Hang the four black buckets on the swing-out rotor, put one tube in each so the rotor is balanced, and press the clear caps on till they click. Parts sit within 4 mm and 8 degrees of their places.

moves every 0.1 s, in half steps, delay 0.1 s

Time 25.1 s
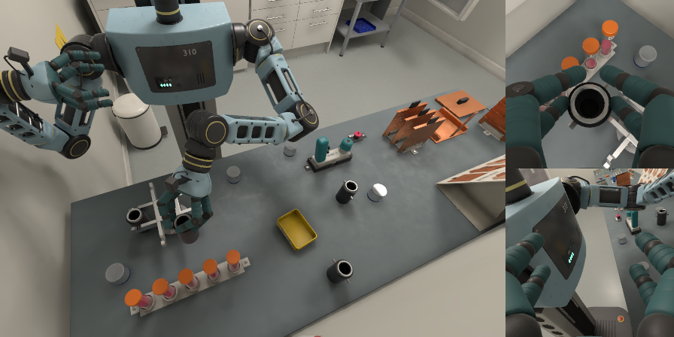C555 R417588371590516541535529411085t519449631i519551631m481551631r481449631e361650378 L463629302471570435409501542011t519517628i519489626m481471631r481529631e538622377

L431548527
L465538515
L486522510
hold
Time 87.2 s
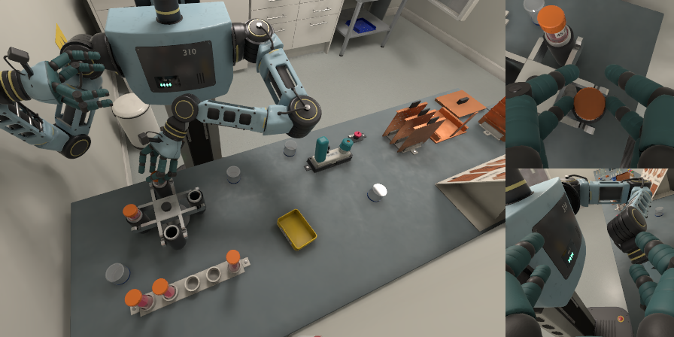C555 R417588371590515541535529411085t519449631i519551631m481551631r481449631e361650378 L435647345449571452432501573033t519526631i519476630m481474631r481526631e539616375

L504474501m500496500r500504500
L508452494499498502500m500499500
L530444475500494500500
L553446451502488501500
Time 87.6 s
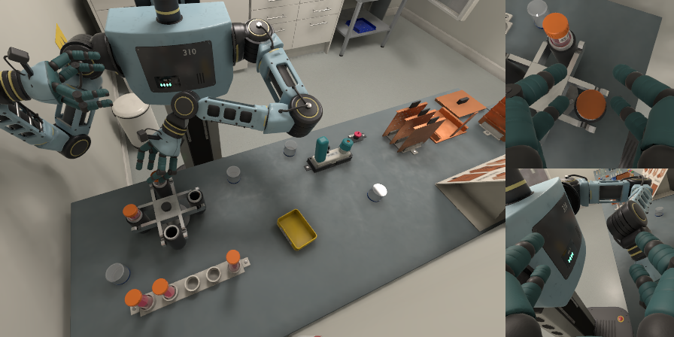C555 R417588371590515541535529411085t519449631i519551631m481551631r481449631e361650378 L436642344449571451431500572042t519529631i519471631m481470631r481530631e540614375

L579460426503484499500
L595476411503480499500
L605490401503476499500
L608498398503476499500
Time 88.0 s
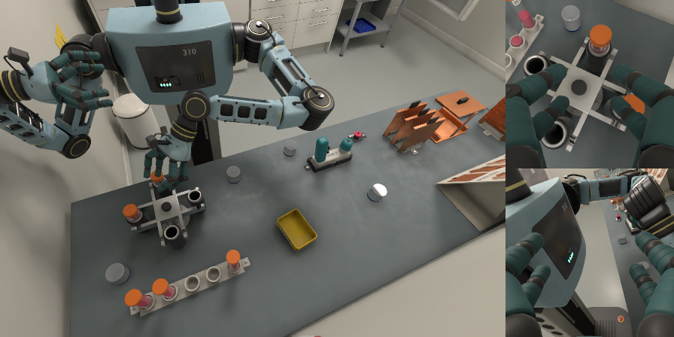C555 R417588371590515541535529411085t519449631i519551631m481551631r481449631e361650378 L448637333454572448425500566042t519529631i519471631m481470631r481530631e546610377

L609504396503474499500
L609506396503474497500
L609506396501474496500
L610508399501476496500
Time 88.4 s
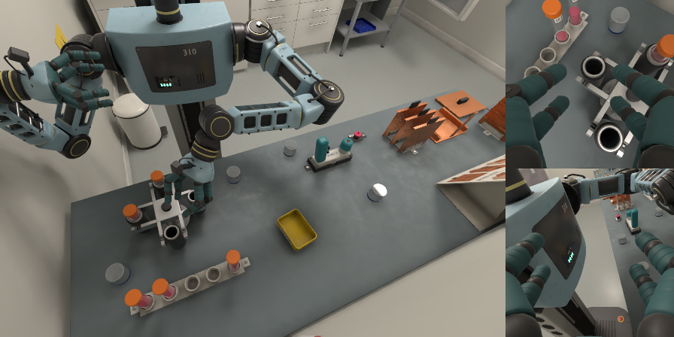C555 R417588371590515541535529411085t519449631i519551631m481551631r481449631e361650378 L465638316462573444417499556042t519529631i519471631m481470631r481530631e552609382

L610510399501476498500
L608512398503474499500
L604522403503476499500
L594532412501478498500
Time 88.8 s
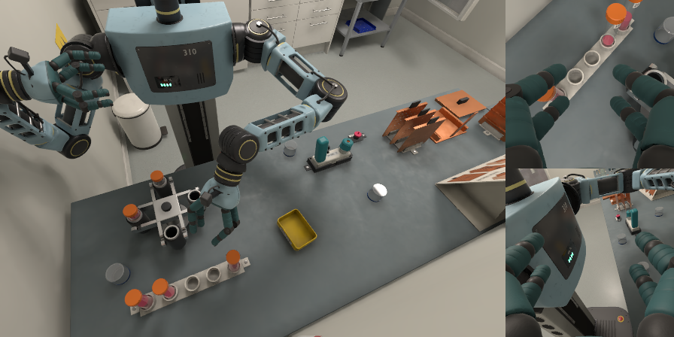C555 R417588371590516541535529411085t519449631i519551631m481551631r481449631e361650378 L485640298471575440410499543042t519529631i519471631m481470631r481530631e554608384

L569544437
L543554462499492497500
L519554483
L506550496
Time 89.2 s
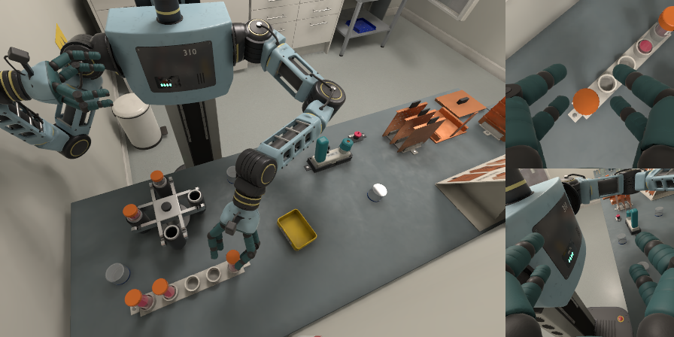C555 R417588371590516541535529411085t519449631i519551631m481551631r481449631e361650378 L494648289475575439407500537042t519529631i519471631m481470631r481530631e554611384

L502534501
hold
hold
hold
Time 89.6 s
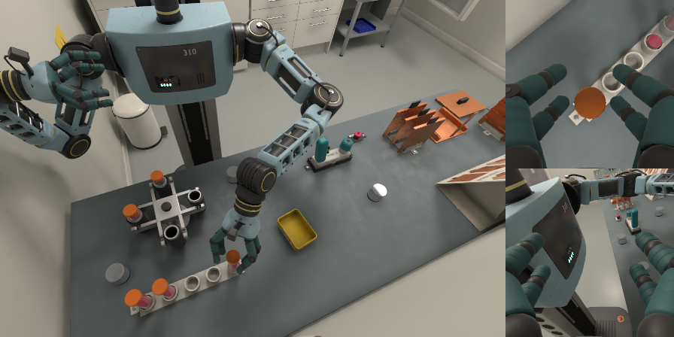C555 R417588371590516541535529411085t519449631i519551631m481551631r481449631e361650378 L494652289476575439407500537042t519529631i519471631m481470631r481530631e553612384

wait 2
L497502501t500488500i500511500m500511500r500488500
Lm500512500
Lt500488500i500512500m500512500r500488500
Lt500501499i500501499m500502499r500498499
